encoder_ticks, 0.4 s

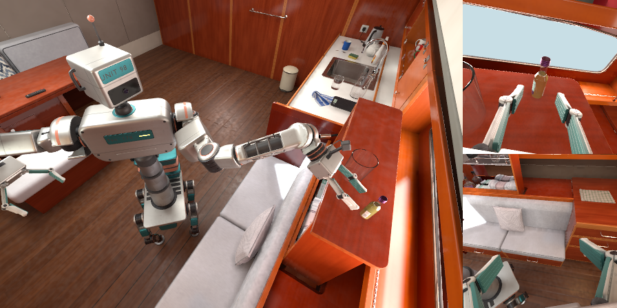R joints 80 93 -42 135 -76 76 -38, 385 -274 139, 43 65 -62, 88 -46 13, 144. L joints 103 6 64 66 -34 -79 166, 686 771 256, 70 53 -47, 60 -80 -1, 67. Torso joints 375. Camera 914 286 842, -63 17 -76, 23 97 3
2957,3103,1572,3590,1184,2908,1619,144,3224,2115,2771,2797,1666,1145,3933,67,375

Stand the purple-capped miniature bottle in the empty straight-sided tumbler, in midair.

2957,3103,1572,3590,1184,2908,1619,144,3212,2199,2762,2630,1649,1230,3982,63,375
